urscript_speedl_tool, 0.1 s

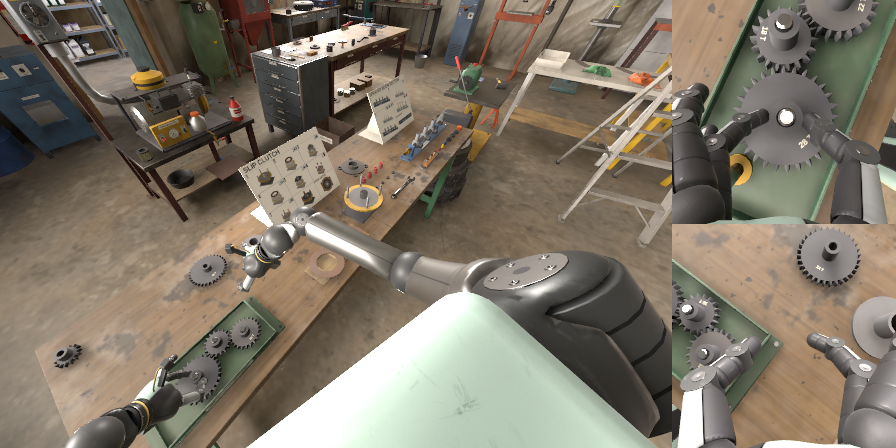R -282 659 369, -61 80 1, -4 -5 100, 46, tips 0 -32 144, 23 103 129, 0 31 146, -23 103 129. L -375 750 116, 14 83 54, 95 5 -32, 31, tips 0 26 145, 23 -78 145, 0 -22 146, -23 -78 145. Base. Camera 799, 0 75 66, 100 0 0

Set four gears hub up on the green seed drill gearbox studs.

speedl(in_tool([0.000, 0.000, 0.000, 0.00, 0.00, 0.00]), a=5) # right
rq_move(162) # right
set_thumb([0.000, 0.000, 0.000]) # right
set_index([0.000, 0.000, 0.000]) # right
set_middle([0.000, 0.000, 0.000]) # right
set_ring([0.000, 0.000, 0.000]) # right
speedl(in_tool([0.062, -0.006, -0.093, 0.00, 0.00, 0.00]), a=5) # left
rq_move(178) # left
set_thumb([0.000, 0.034, -0.001]) # left
set_index([0.000, -0.062, -0.031]) # left
set_middle([0.000, -0.037, 0.000]) # left
set_ring([0.000, -0.060, -0.030]) # left
set_base([0.000, 0.000, 0.00])
